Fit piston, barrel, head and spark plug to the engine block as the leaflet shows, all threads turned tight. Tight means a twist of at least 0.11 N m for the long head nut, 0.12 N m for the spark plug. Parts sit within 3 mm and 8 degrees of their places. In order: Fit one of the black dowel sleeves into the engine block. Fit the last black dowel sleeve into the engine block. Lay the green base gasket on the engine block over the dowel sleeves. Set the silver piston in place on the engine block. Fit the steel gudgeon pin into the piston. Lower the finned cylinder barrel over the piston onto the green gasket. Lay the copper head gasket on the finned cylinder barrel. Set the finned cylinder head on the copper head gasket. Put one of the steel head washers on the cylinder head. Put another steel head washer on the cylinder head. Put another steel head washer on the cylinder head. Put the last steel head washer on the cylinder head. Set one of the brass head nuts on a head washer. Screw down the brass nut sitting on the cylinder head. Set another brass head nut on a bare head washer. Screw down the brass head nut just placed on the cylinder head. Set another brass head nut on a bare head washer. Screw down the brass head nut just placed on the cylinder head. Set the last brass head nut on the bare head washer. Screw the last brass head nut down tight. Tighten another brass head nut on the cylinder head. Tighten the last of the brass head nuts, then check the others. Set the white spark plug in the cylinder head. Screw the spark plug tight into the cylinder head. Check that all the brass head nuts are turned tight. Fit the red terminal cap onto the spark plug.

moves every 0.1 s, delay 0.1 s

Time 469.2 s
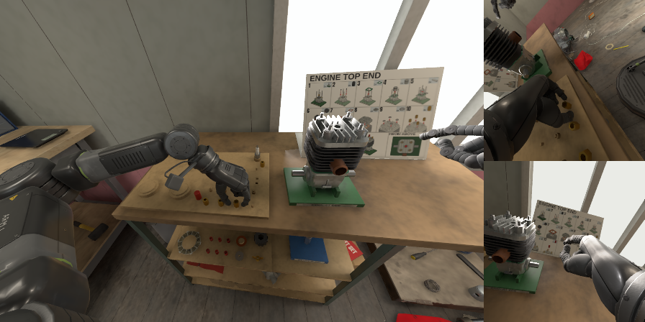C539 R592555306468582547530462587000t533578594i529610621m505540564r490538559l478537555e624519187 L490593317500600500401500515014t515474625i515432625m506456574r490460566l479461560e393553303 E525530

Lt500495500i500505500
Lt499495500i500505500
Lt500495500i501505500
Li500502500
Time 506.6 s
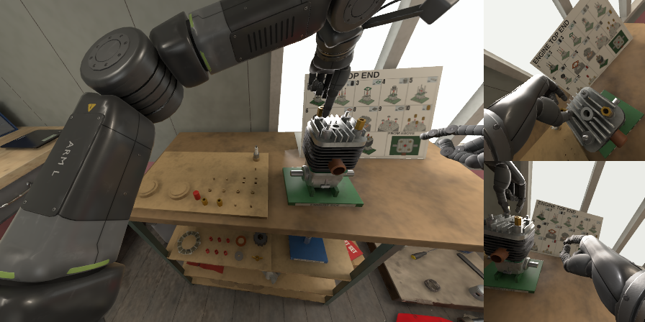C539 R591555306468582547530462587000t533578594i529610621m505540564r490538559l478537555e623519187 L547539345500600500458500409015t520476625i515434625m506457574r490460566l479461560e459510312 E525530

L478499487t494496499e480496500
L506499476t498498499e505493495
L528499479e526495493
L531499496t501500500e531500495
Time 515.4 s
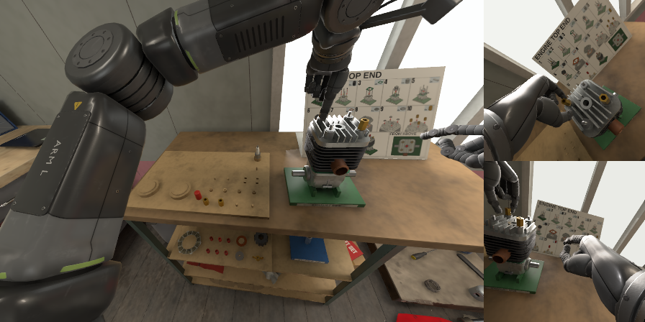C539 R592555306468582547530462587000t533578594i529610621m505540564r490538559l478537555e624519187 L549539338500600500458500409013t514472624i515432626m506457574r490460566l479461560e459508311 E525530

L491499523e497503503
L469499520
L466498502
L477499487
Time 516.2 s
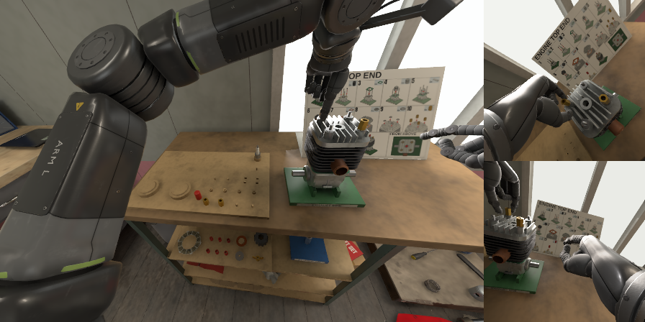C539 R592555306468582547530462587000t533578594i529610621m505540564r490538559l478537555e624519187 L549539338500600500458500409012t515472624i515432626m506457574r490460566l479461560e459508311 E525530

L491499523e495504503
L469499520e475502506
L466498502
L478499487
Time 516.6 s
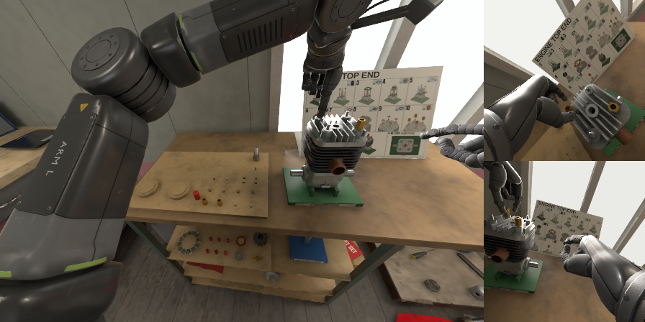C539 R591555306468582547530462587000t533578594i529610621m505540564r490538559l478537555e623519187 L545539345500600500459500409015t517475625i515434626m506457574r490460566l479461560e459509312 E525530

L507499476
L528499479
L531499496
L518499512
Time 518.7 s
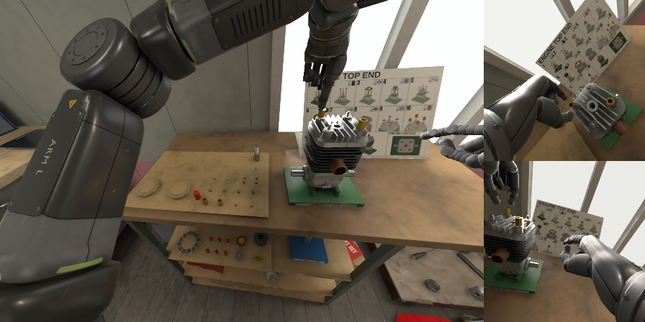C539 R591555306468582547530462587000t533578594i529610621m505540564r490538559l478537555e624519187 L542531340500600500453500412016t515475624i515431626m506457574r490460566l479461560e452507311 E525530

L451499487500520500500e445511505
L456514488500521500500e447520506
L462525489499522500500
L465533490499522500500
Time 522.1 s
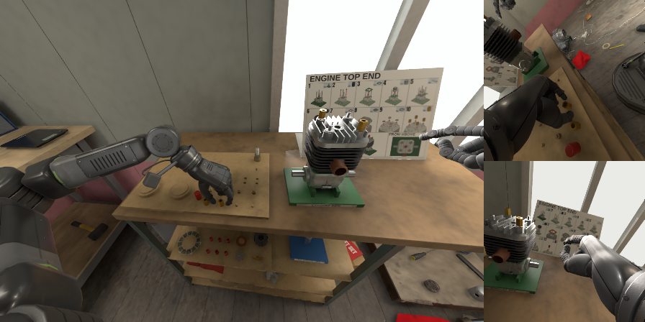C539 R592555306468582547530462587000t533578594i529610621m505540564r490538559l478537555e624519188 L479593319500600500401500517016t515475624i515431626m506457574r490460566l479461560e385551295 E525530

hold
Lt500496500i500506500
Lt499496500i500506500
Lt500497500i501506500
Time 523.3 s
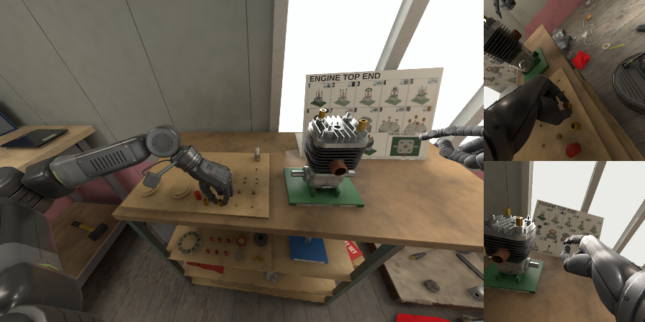C539 R592555306468582547530462587000t533578594i529610621m505540564r490538559l478537555e624519188 L479592319500600500401500517002t515467624i516443626m506457572r490460564l479461557e385551295 E525530

Lm500500497r500500497
Lt502487496m500500497r500500497l500500498
Lm500500497r500500497l500500498
hold
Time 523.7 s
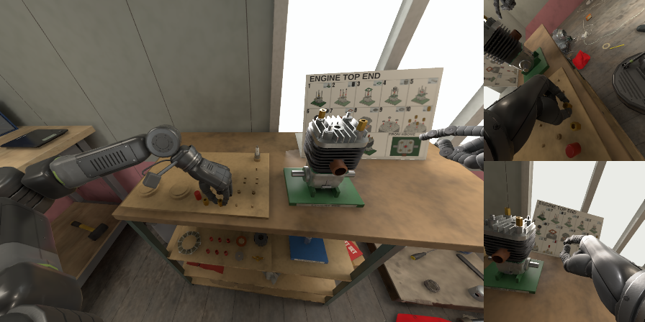C539 R592555306468582547530462587000t533578594i529610621m505540564r490538559l478537555e624519188 L479592319500600500401500517002t514467624i517443626m506456568r490460560l479460554e385551295 E525530

L499498499m500500497r500499497l500499498
L499489499
L500479500500499500500m500500497l500499498
L506474502500495500500
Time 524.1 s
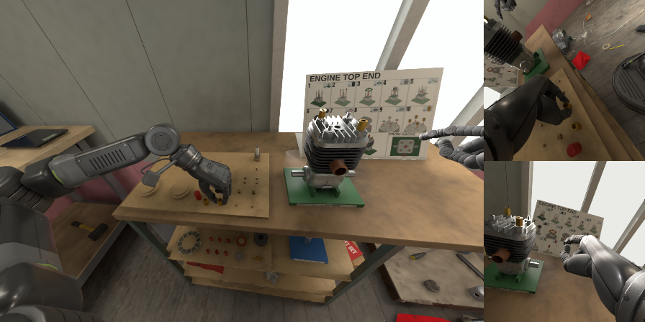C539 R592555306468582547530462587000t533578594i529610621m505540564r490538559l478537555e624519187 L479589319500600500401500516002t514467624i517444626m506456565r490459557l479459552e386551295 E525530

L514474503500490500500t503486496i502515494m500499498r499499499l500499499
L524473505500484500500
L529471507500480500500
L532469507500478500500r500498499e521482520
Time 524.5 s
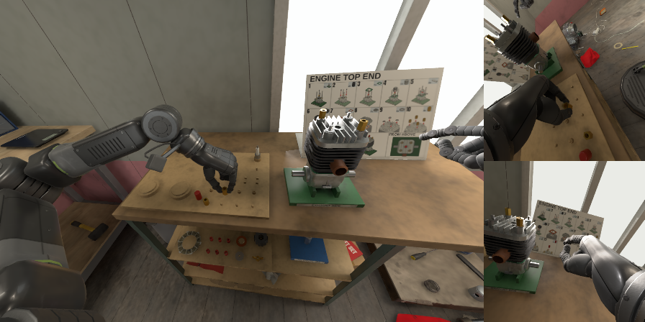C539 R592555306468582547530462587000t533578594i529610621m505540564r490538559l478537555e625519187 L487578321500600500400500497003t515468624i516444626m506455563r490458556l478458551e391547301 E525530

L533468508500476500500
L532468508501476500500
L533468508501476500500
L532468507500477500500
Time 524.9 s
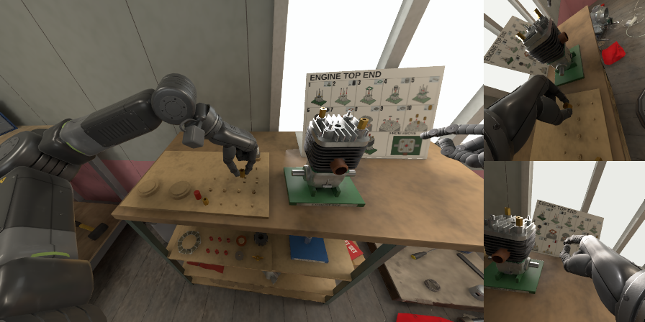C539 R592555306468582547530462587000t533578594i529610621m505540564r490538559l478537555e624519187 L500565325500600500406500465003t515468624i516444626m506455563r490457555l478458551e402538309 E525530

L532468507500476499500
L532468507500476499500
L533468508501476500500
L532469508500477500500e543466505
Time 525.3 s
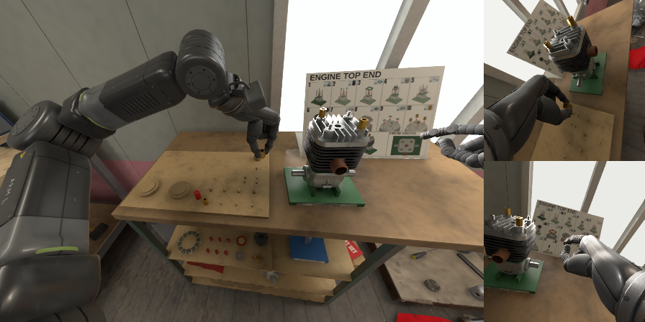C539 R591555306468582547530462587000t533578594i529610621m505540564r490538559l478537555e624519187 L513553328500600500423500437003t515468624i516444626m506455563r490457555l478458551e418527314 E525530

L532468508500477500500
L532468507500477500500
L532469507501477500500
L532469508501477500500
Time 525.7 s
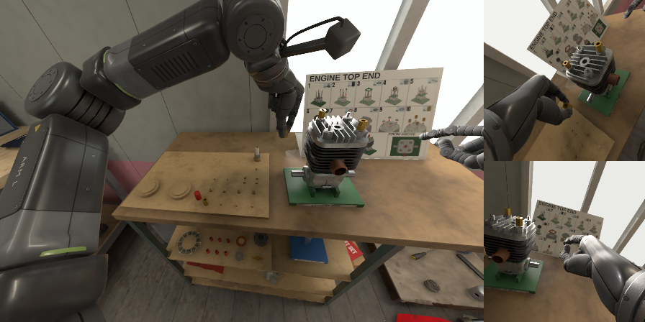C539 R592555306468582547530462587000t533578594i529610621m505540564r490538559l478537555e624519187 L527541332500600500447499415003t515468624i516444626m506455563r490457555l478458551e437514314 E525530

L531468508501476500500
L531468508500476500500
L532471508501477499500
L535480509501477499500e557484478
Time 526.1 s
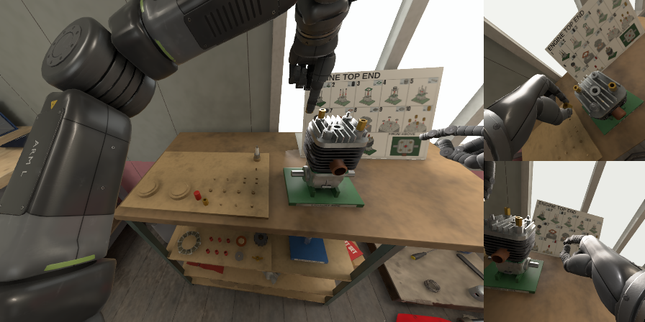C539 R592555306468582547530462587000t533578594i529610621m505540564r490538559l478537555e624519187 L538530335499600499473499404003t515468624i516444626m506455563r490457555l478458551e452506311 E525530

L537491510501477500500
L539504511500478500500
L539514511500480500500
L531517509501484500500
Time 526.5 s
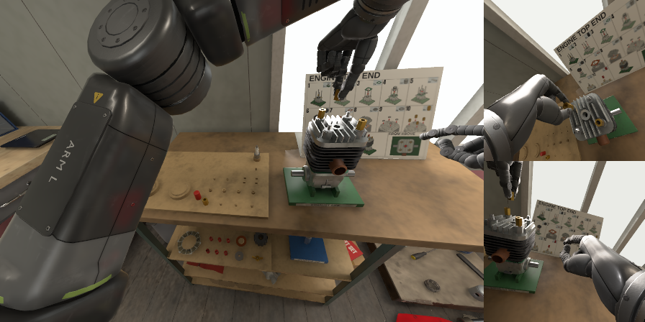C539 R591555306468582547530462587000t533578594i529610621m505540564r490538559l478537555e624519187 L556529340499600499507499400003t515468624i516444626m506455563r490457555l478458551e483504300 E525530

L522513506501489499500
L510506503501494499500
hold
hold
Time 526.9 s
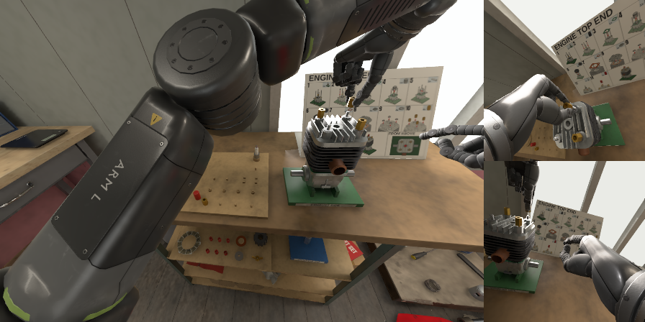C539 R591555306468582547530462587000t533578594i529610621m505540564r490538559l478537555e623519187 L562533341500600500518500402003t515468624i516444626m506455563r490457555l478458551e493508296 E525530

hold
L499499500
hold
hold
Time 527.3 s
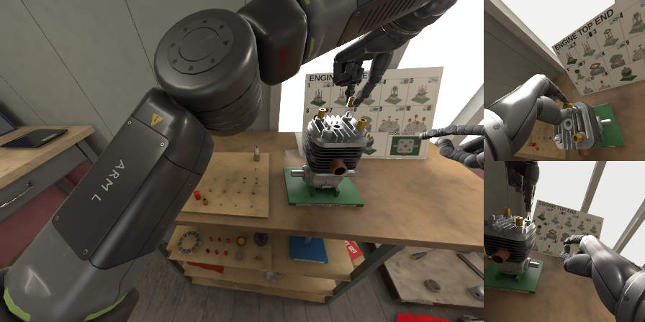C539 R591555306468582547530462587000t533578594i529610621m505540564r490538559l478537555e624519187 L562533341500600500518500402003t515468624i516444626m506455563r490457555l478458551e493508296 E525530

L498503499
L498507499
L498508499t502485495i502514495
L499507499
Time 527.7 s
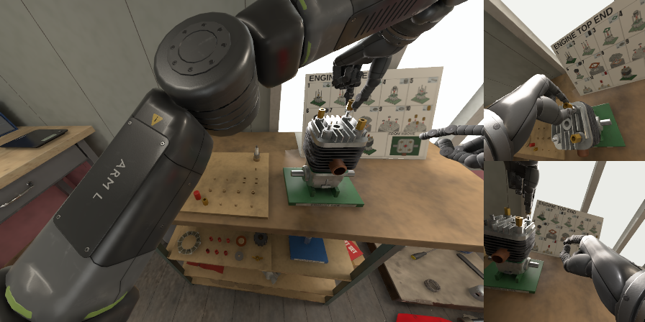C539 R591555306468582547530462587000t533578594i529610621m505540564r490538559l478537555e624519187 L562536341500600500518500402003t515468624i516444626m506455563r490457555l478458551e492509297 E525530

L499507499
L499507499
hold
hold
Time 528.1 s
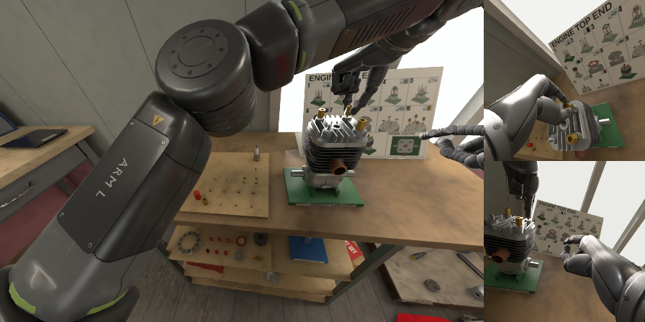C539 R591555306468582547530462587000t533578594i529610621m505540564r490538559l478537555e624519187 L562538341500600500518500402003t515467624i516444626m506455563r490457555l478458551e492510298 E525530

hold
L498500500500504500500
L498500500500509500500
L499500500500515500500e485497508
L499500500500519500500
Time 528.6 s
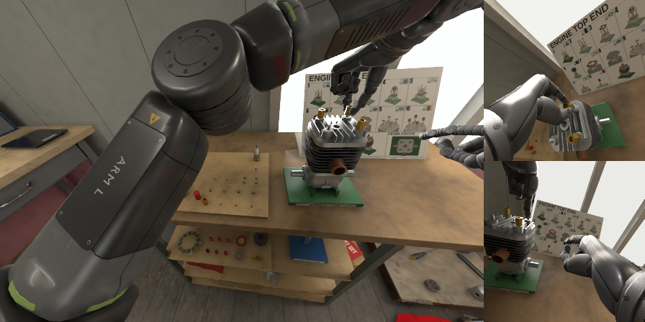C539 R591555306468582547530462587000t533578594i529610621m505540564r490538559l478537555e624519188 L562538341500600500512500401003t516468624i516444626m506455563r490457555l478458551e490510300 E525530

L499500500500524500500
L499500500499526499500
L498500500500525499500
L499500500500521500500
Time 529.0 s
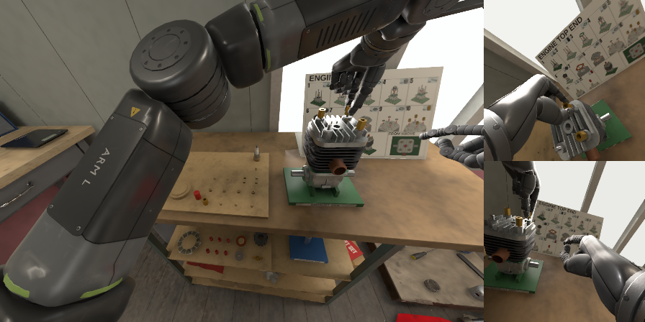C539 R591555306468582547530462587000t533578594i529610621m505540564r490538559l478537555e624519188 L563538341500600500478500402003t516468624i516444626m506455563r490457555l478458551e479510306 E525530

L499500499500516500500
L499500499500511500500e492501504
hold
L498500500500502500500
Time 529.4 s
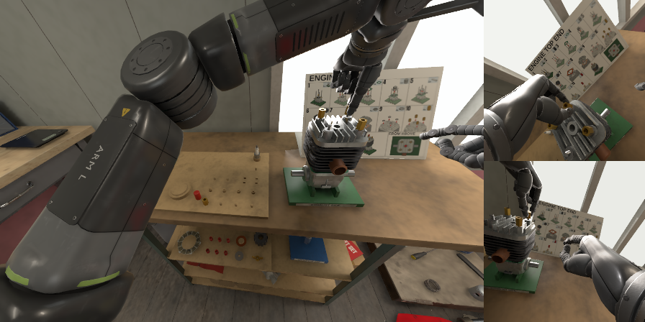C539 R591555306468582547530462587000t533578594i529610621m505540564r490538559l478537555e624519187 L563538341500600501459501409003t516467624i516444626m506455563r490457555l478458551e476510308 E525530

L498500500
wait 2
Lt500492498i501507498
Lt499500500i500501500
Lt500501500i500499500
Lt500502500i500499500
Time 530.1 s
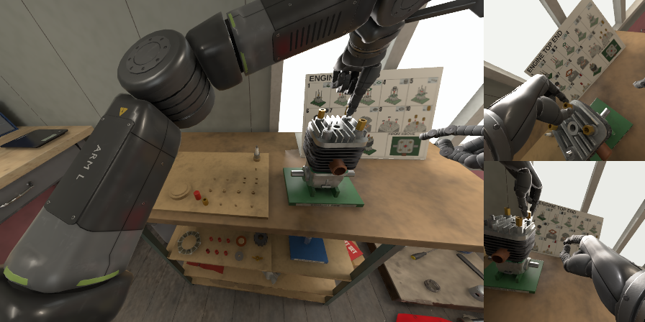C539 R591555306468582547530462587000t533578594i529610621m505540564r490538559l478537555e624519187 L563538341500600500458500409004t516468624i516443627m506455563r490457555l478458551e476511308 E525530

Lt500502500i500498500
Lt500502500i499497500
Lt500506500i499491499m500501504r500502504l500501503
Lt499504500i499493499
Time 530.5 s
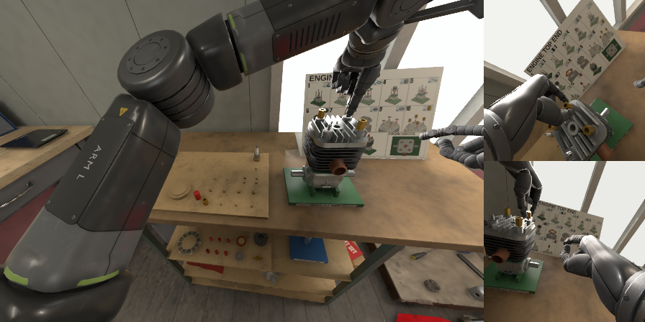C539 R591555306468582547530462587000t533578594i529610621m505540564r490538559l478537555e624519187 L562539341500600500458500409010t516472625i515439626m506456564r490457556l478459552e476511308 E525530

Lt499501500m500502505r500502507l501502506
Lt499498500i500499500m500500506r500500504l500501503
Lr500500504l500500503
Lm500499504l500500502
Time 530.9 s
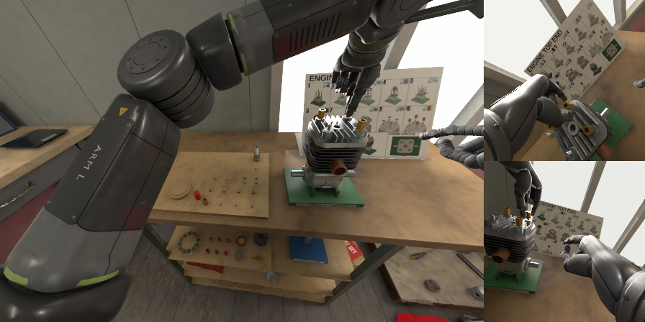C539 R591555306468582547530462587000t533578594i529610621m505540564r490538559l478537555e624519187 L562538341500600500458500409013t515473625i515434626m507457570r490459562l478460556e476511308 E525530

L499499499r500500502
L498501498m500500502r500500502l501500501
L495501499l501500501
L489501503r500501501
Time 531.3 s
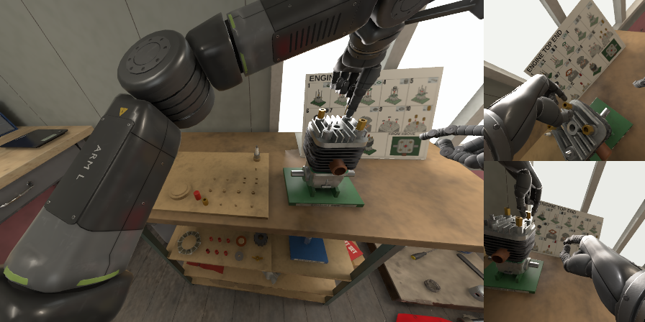C539 R591555306468582547530462587000t533578594i529610621m505540564r490538559l478537555e624519187 L562539341500600500458500409012t515473625i515434626m507457573r490459565l478460558e475511308 E525530

L485499502
L484499496m500500501
L497498488
L518499483
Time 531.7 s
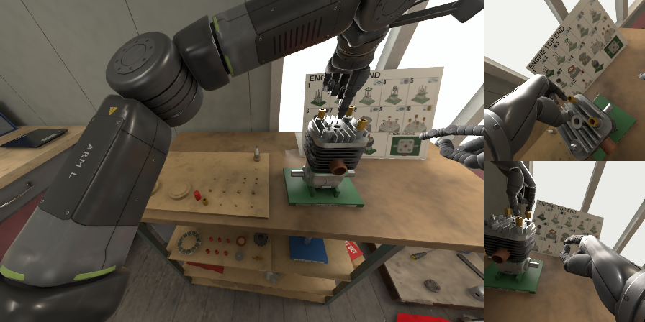C539 R591555306468582547530462587000t533578594i529610621m505540564r490538559l478537555e624519187 L558539340500600501458501409012t515473625i515434626m507457574r490460566l479460559e471510310 E525530

L530499489
L527500505
L505499519
L478499524e484501508
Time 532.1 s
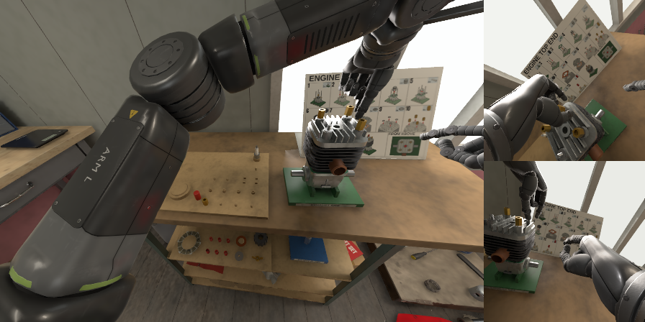C539 R591555306468582547530462587000t533578594i529610621m505540564r490538559l478537555e623519187 L567539341499600500458500409012t515473625i515434626m507457574r490460566l479460559e480512307 E525530

L465498512
L470499494
L492499480t496496499
L519499475t499498500
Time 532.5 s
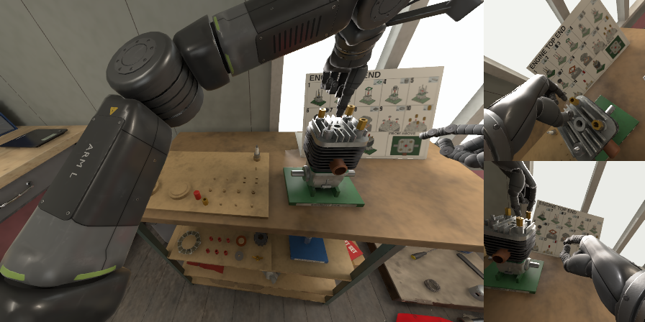C539 R591555306468583547530462587000t533578594i529610621m505540564r490538559l478537555e624519187 L558539342500600500458500409013t515473625i515434626m507457574r490460566l479460559e471511310 E525530

L532499486t500499500
L527499505
L504499520
L477499524e483502509
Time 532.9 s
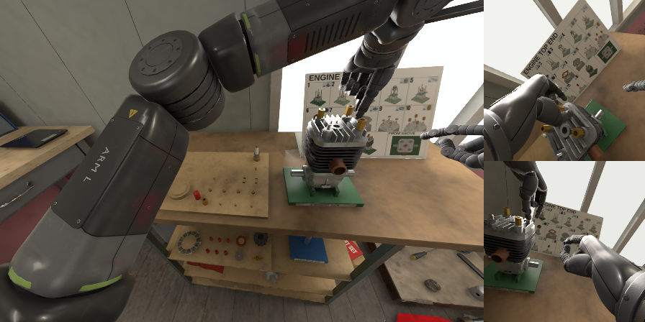C539 R591555306468582547530462587000t533578594i529610621m505540564r490538559l478537555e623519187 L567539340499600500458500409012t515472625i515434626m507457574r490460566l479460559e479511307 E525530

L465499512e469497512
L469499494e471494508
L492499481t496496499
L520499476
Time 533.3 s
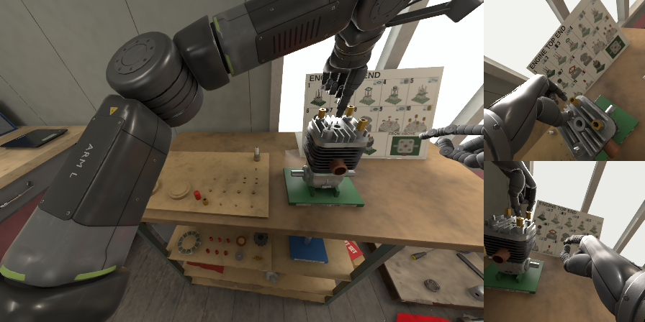C539 R591555306468582547530462587000t533578594i529610621m505540564r490538559l478537555e624519187 L557539342500600500458500409012t515473625i515434626m507457574r490460566l479460559e471511310 E525530

L532499486
L527499505
L504499520
L477499524
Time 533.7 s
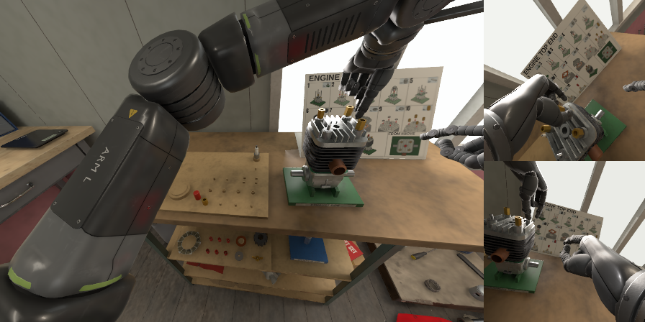C539 R591555306468582547530462587000t533578594i529610621m505540564r490538559l478537555e623519187 L567539340499600500458500409011t515472624i515434626m507457574r490460566l479460559e479511307 E525530

L465498512e468498512
L469499494t495499500e469495508
L491499481e490495500
L519499475e519495490
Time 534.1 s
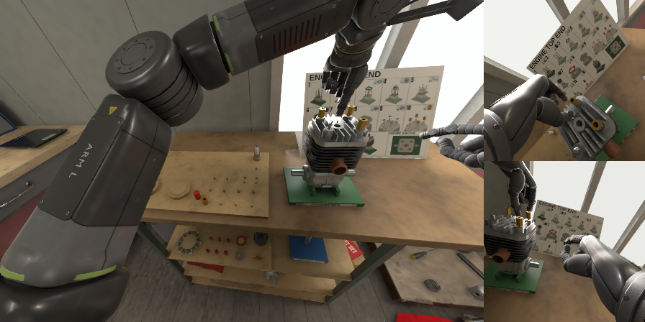C539 R591555306468583547530462587000t533578594i529610621m505540564r490538559l478537555e624519187 L558539341501600500458501409012t515472625i515434626m507457574r490460566l479460559e471510309 E525530

L532499486
L527499505
L504499520
L477499524
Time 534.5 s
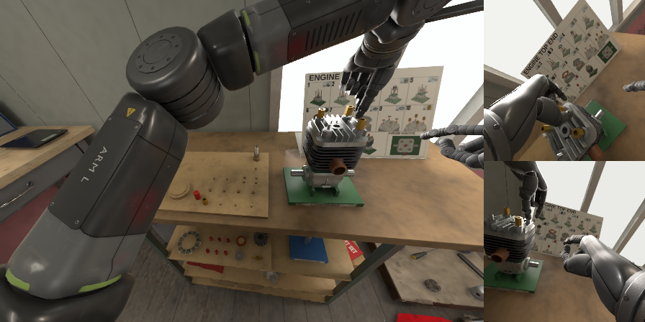C539 R591555306468582547530462587000t533578594i529610621m505540564r490538559l478537555e623519187 L567539341499600500458500409012t515472625i515434626m507457574r490460566l479460559e480511306 E525530

L465498512
L469499494
L492499480t497496499
L520499475e518496490
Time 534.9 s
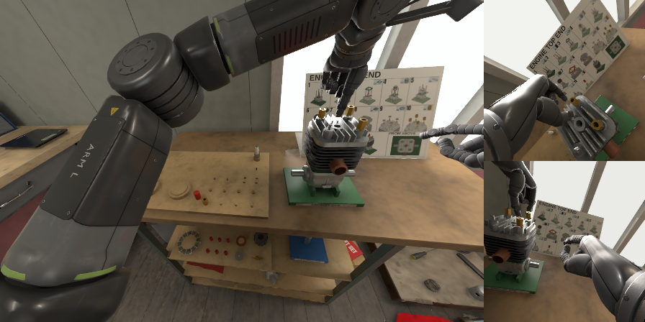C539 R591555306468583547530462587000t533578594i529610621m505540564r490538559l478537555e624519187 L557539342500600500458500409012t515473625i515434626m507457574r490460566l479460559e471511310 E525530

L532499486e533498486
L527499505e530504489
L503499520e511505499
L477499524e482505510
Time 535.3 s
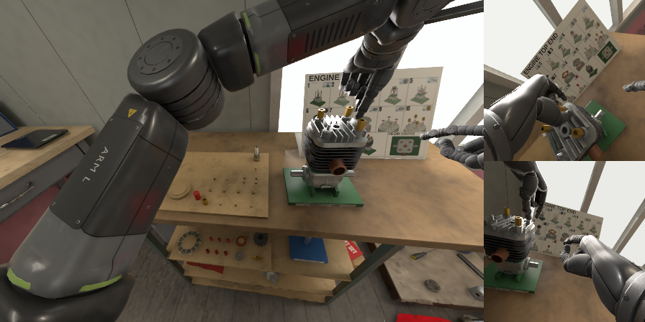C539 R591555306468582547530462587000t533578594i529610621m505540564r490538559l478537555e623519187 L567539340499600500458500409011t515472624i515434626m507457574r490460566l479460559e479511306 E525530

L465498513e469499513
L469499494e471496509
L491499480t496496499
L520498475
